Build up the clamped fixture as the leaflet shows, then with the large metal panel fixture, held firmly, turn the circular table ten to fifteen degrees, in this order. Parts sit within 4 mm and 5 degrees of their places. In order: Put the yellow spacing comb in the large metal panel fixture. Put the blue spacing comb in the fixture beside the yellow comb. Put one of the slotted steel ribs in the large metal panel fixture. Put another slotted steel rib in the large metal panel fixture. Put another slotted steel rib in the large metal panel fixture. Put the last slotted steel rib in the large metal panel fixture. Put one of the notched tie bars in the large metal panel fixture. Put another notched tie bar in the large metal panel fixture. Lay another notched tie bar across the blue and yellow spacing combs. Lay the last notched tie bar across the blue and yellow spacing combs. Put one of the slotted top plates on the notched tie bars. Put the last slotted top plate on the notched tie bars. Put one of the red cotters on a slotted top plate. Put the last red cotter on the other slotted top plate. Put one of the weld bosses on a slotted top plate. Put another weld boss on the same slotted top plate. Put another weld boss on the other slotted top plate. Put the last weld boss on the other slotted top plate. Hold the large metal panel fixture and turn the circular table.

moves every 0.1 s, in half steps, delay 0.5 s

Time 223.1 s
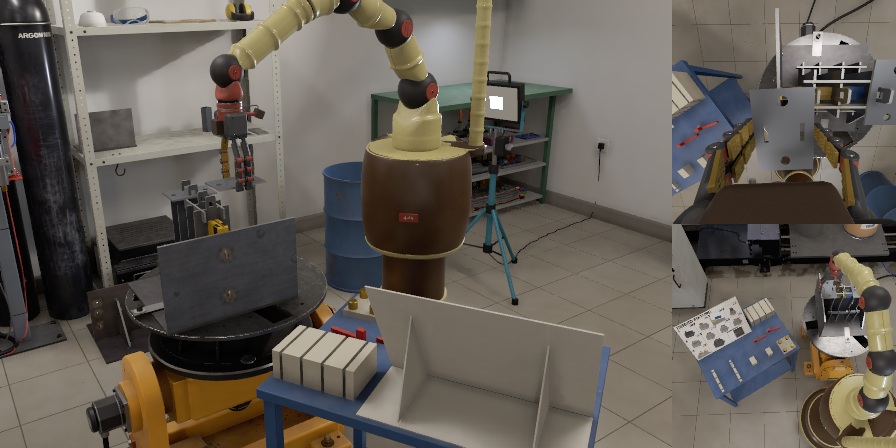C520 R429611646501600499443501582089e505495706

R491520507
R500514504
R503506502
hold
hold
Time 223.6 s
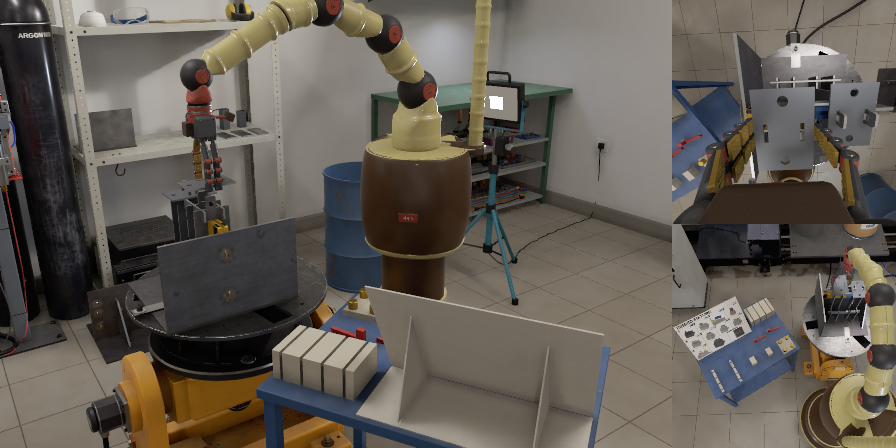C520 R410615656501600499445501584089e492503709

hold
hold
hold
R506492501
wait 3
R503494502
hold
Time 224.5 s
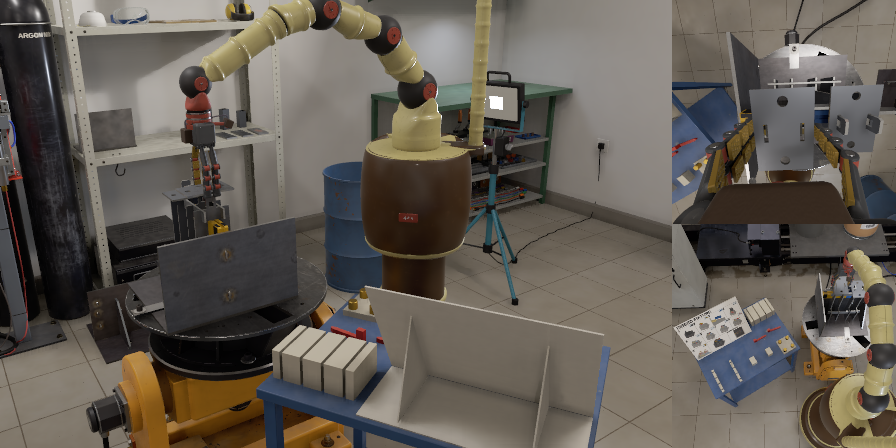C520 R409619656500600499445501584089e491506709

hold
hold
hold
hold
hold
hold
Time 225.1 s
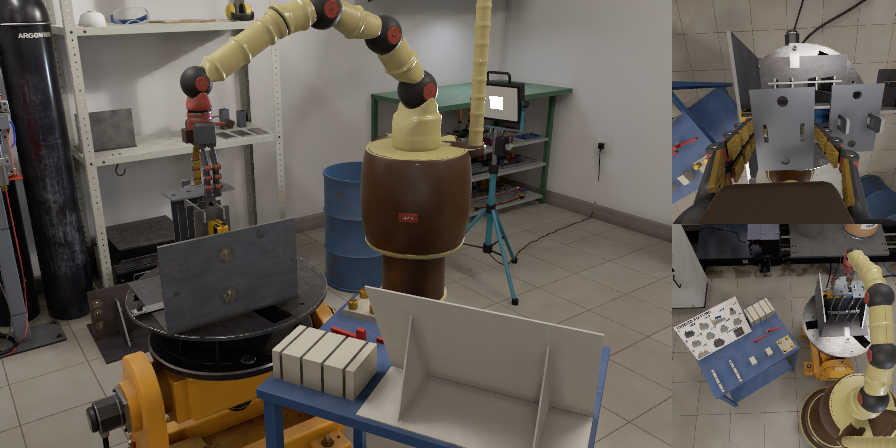C520 R410619656500600499445501584089e491505709

hold
R503496502
R502498504
R502500504500502500500
R501502503
R502504501
R503504502
R503504502
R503504502
R503504502
R502504501
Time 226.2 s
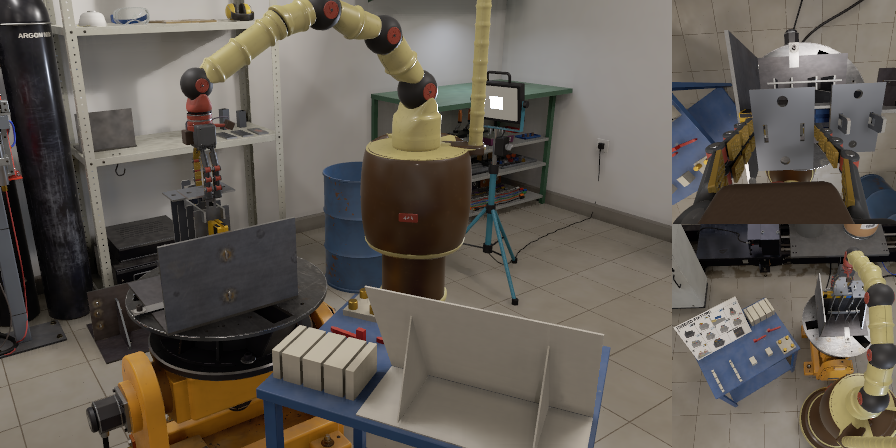C520 R410620656501600499446501584089e491506709

R502504501
R502506501
R503506502
R503504502
R503504502
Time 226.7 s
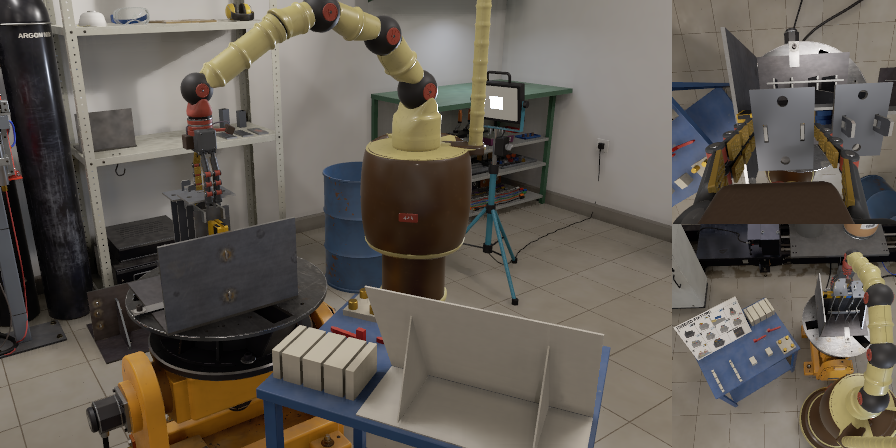C520 R410623656501600499446501584089e490507708

R503506502
R503506502
R502504501
R502504501
R503502502
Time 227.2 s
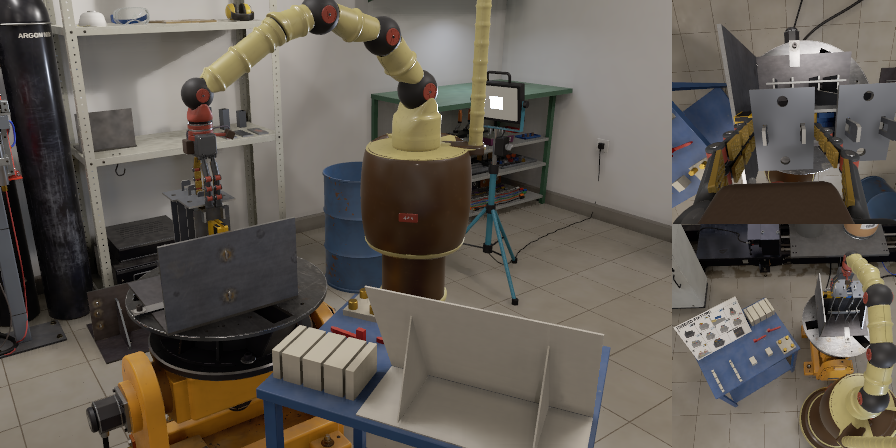C520 R410626656500600499446501584089e489509708

R503498502
hold
hold
R502498501500500500515
hold
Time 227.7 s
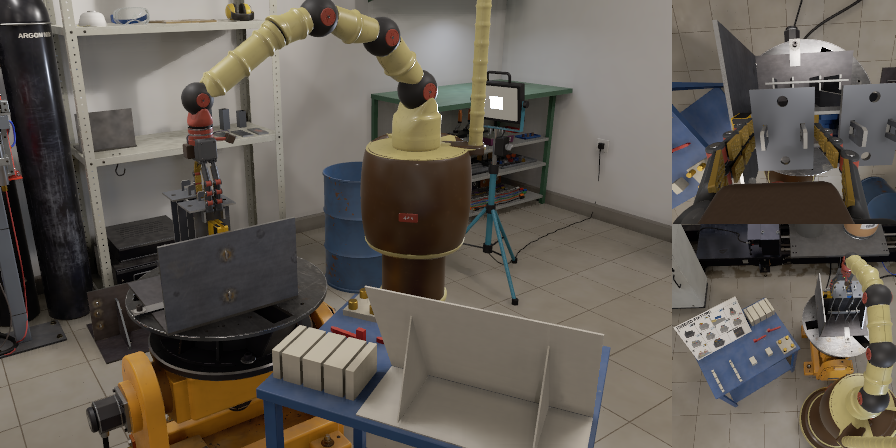C520 R410629656501600499446501584089e488510707

hold
hold
hold
hold
hold
hold
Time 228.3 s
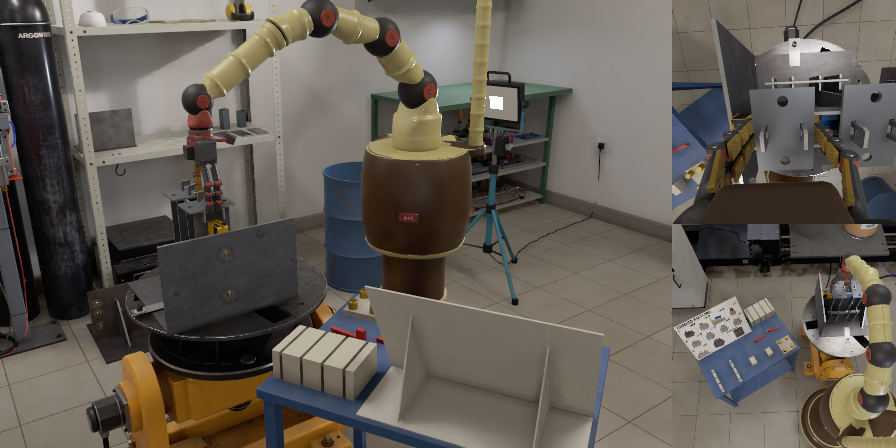C520 R410630656500600500446500584090e488511707

hold
R503496502
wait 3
R503484502
R503468502
R504444500500496500500
R510424499501494498460
R525402489501488498460
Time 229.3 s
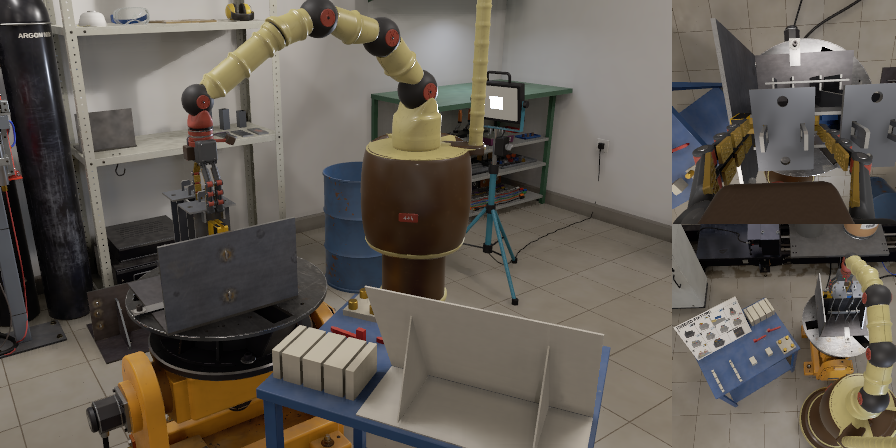C520 R410630656501600499446501584104e488511707

R546392481504482498460
R573400467505474496500
R596416457506468494460
R611438447507460492460
R616456443507456492460
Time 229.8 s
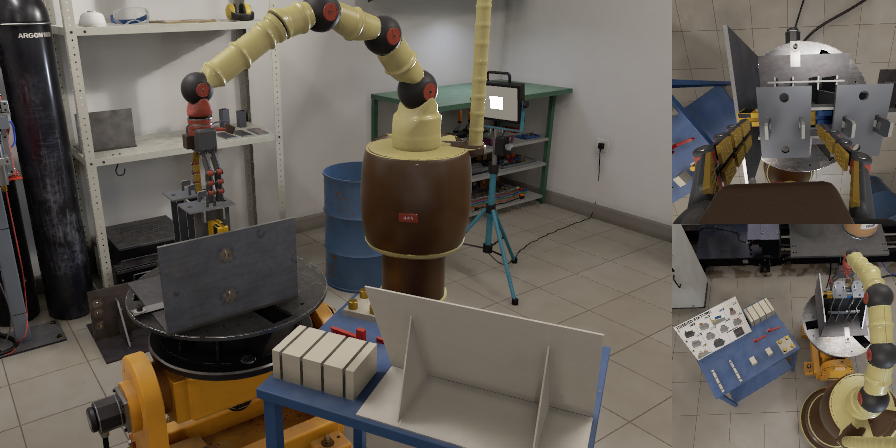C520 R410620656501600500444501583104e491506709

R619476441509456493460
R619488441509456493466
R621500437509454493500
R618510435508454495500
R616522434509454496500
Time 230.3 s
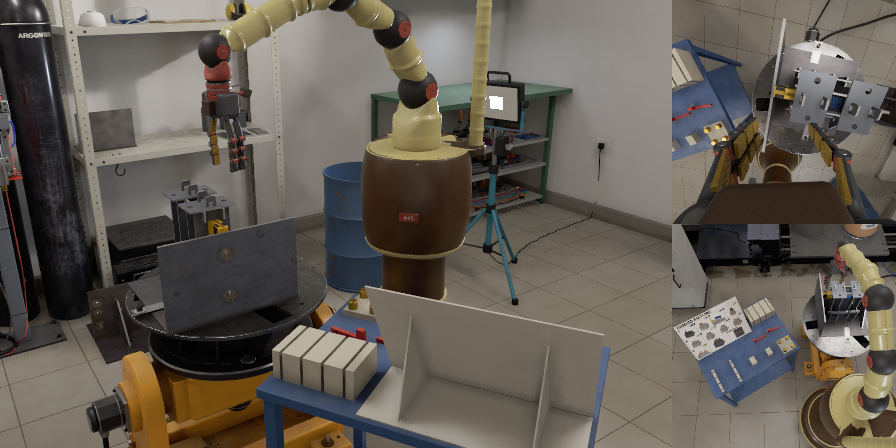C520 R430597646503600504425500566074e505493707

R612530434508456498500
R609538435508456498500
R606544435508456498500
R605550434508456498500
R602554435509454501500
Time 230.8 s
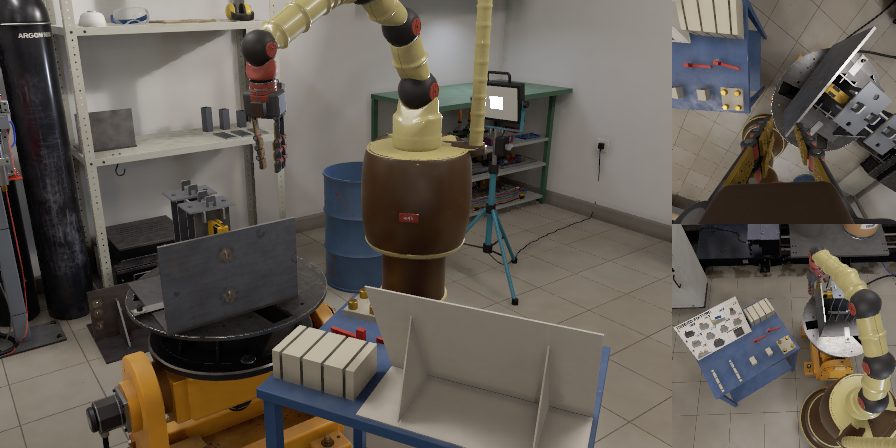C520 R460596629504599513405500530031e519489698

R597558435508454502500
R597560435506456501500
R595564435505456503500
R592566436507456504500
R589570437507456504500
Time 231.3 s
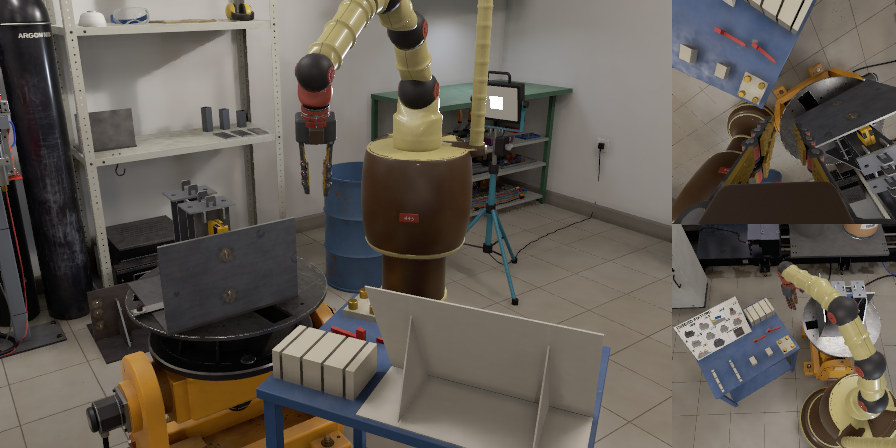C520 R488607611498597522401501489031e531496684

R586572438504456505500
R581578439504454505500
R577584441504456505500
R564594447501460505500
R552596452501464505500
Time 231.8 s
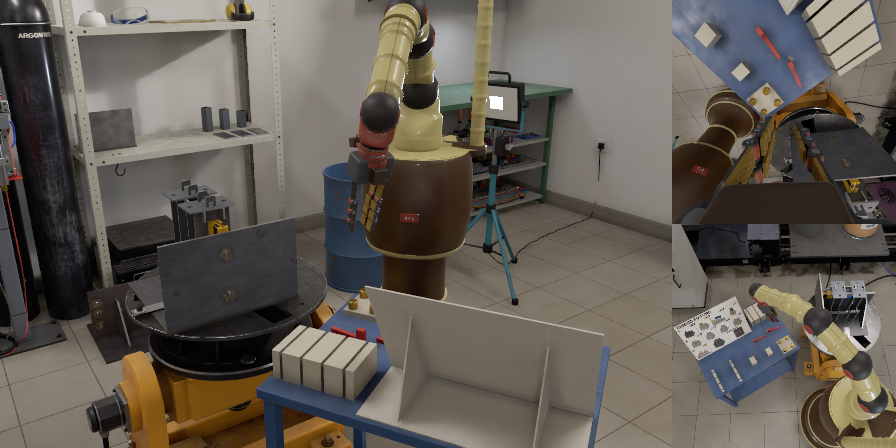C520 R513624593485595527413501450031e545510667

R540592461500472504500
R529588471499482502500
R519574481497488501500
R511558490497492501500
R505538496
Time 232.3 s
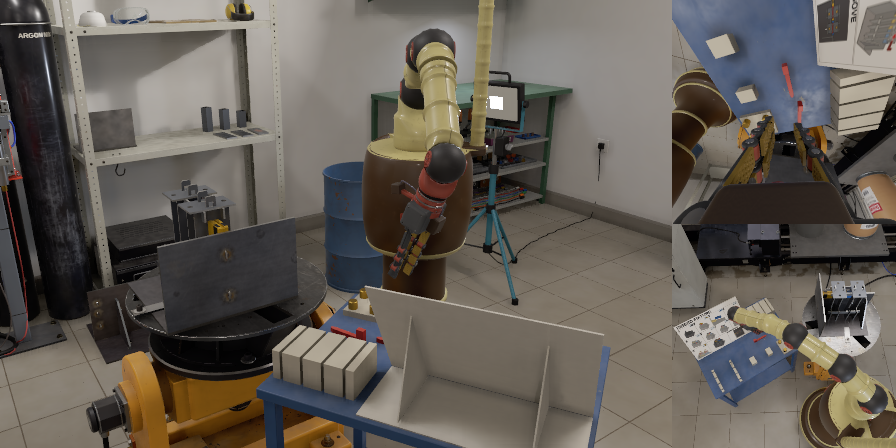C520 R535646577470592524439501420031e560532654

R500524500497498501500
hold
R498500503
hold
hold
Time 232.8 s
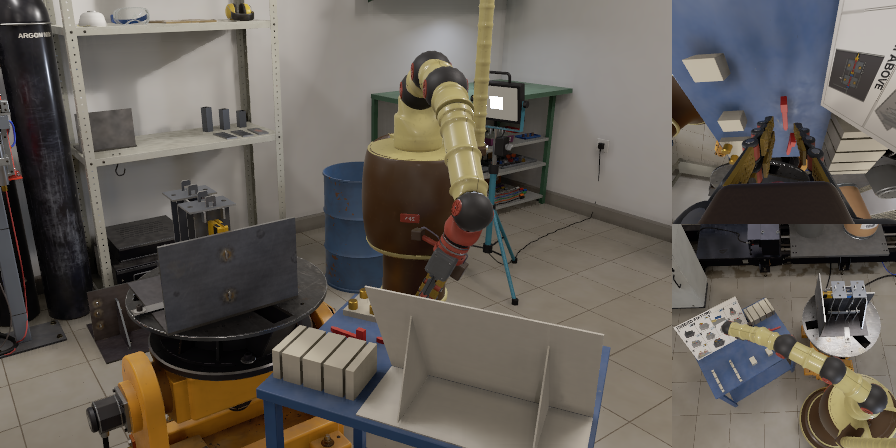C520 R542668569464591520454501411031e566553648

hold
hold
R495496504
hold
R495496504
hold
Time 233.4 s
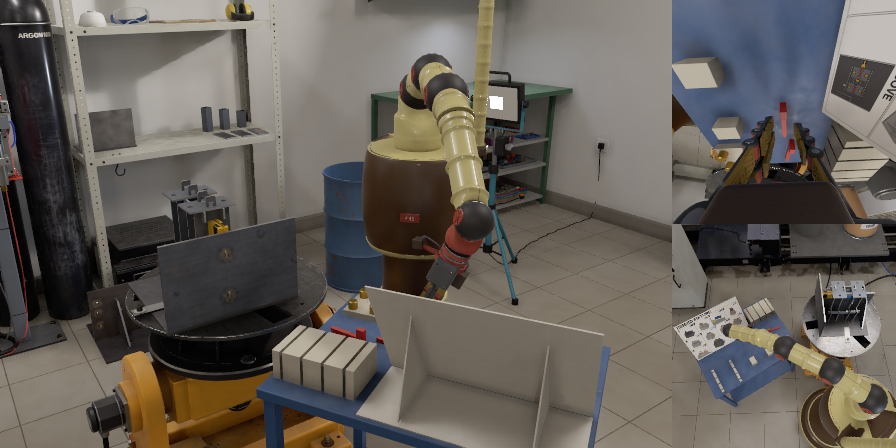C520 R543672569464591519454500411031e567555648

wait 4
R500502504
R500512504501500498500
R501524505
R500532504
R501534503
R499530502
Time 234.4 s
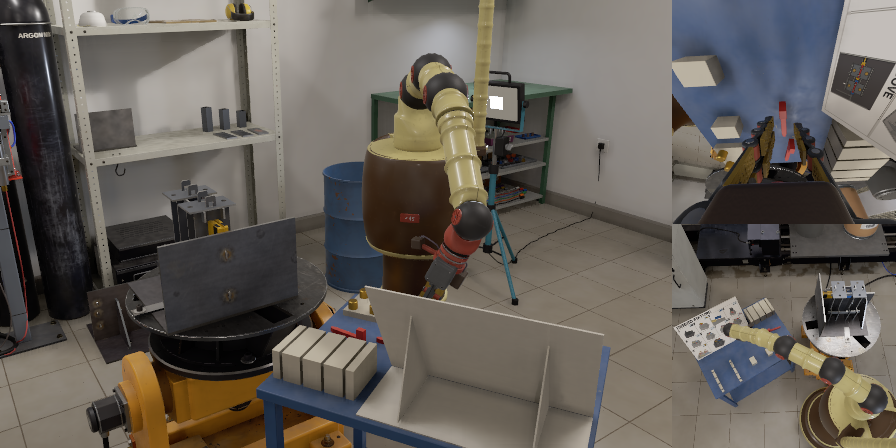C520 R542672569464591519454500411031e566555648

R498522503
R498514503
hold
hold
R501496503500498500469
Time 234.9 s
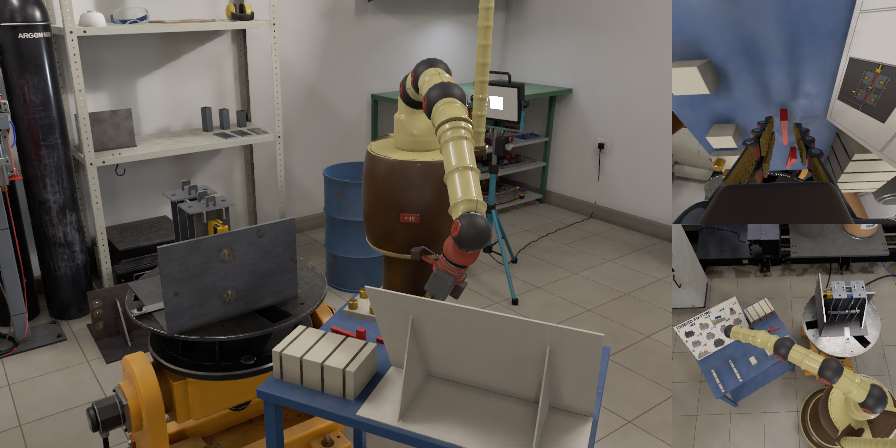C520 R542679569464591520454501411031e566562647

hold
R498496503
hold
hold
hold
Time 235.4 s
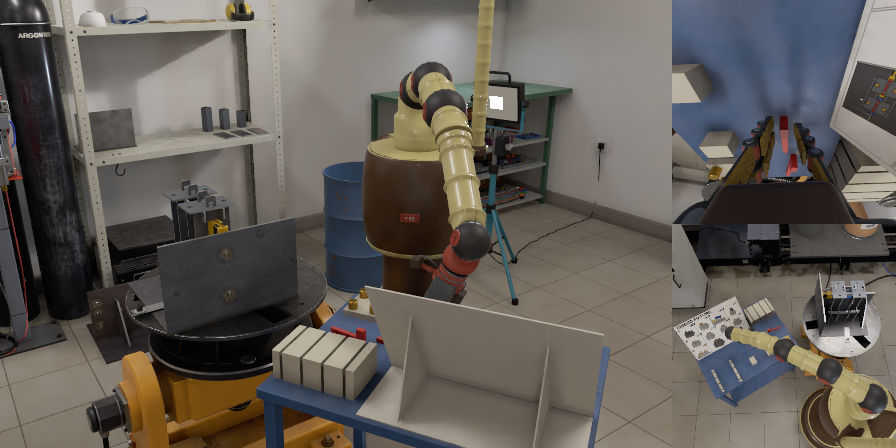C520 R542684569464591519454501411031e566565647

hold
hold
hold
hold
R500494504
